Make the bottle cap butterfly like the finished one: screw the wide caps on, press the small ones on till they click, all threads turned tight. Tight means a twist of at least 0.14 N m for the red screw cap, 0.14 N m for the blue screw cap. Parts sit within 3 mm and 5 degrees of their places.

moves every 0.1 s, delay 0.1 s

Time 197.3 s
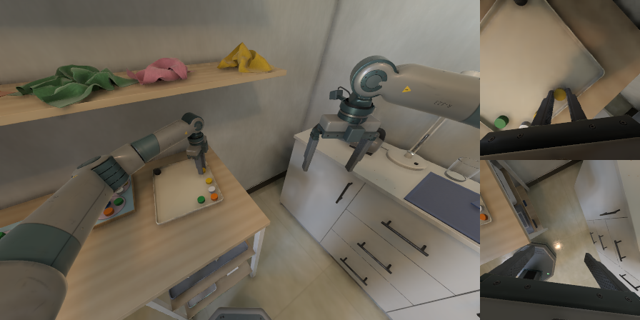C540 R569588345500600500600500500128e641534302 L451643398499600500517501599031e401582330

L495475498500499500500
L487473495500498500500
L474476492500496499500
L460482489500494499500
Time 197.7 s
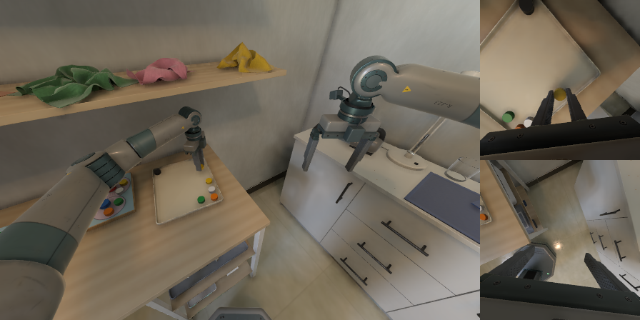C540 R569588345500600500600500500128e641534302 L450637398499600500516500599031e399579330

L449489486500492499500
L440495484500492500500
L436498483500492500500
L434499482500492500500
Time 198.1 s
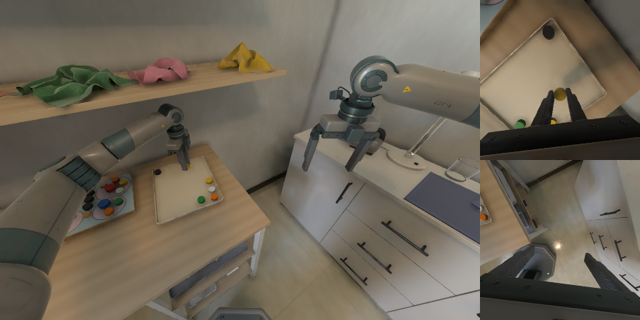C540 R569588345500600500600500500128e641534302 L432632393500600500507500600031e387577324

L434499482499492500500
L434499482499491500500
L434499482500491501500
L434499482500492501500
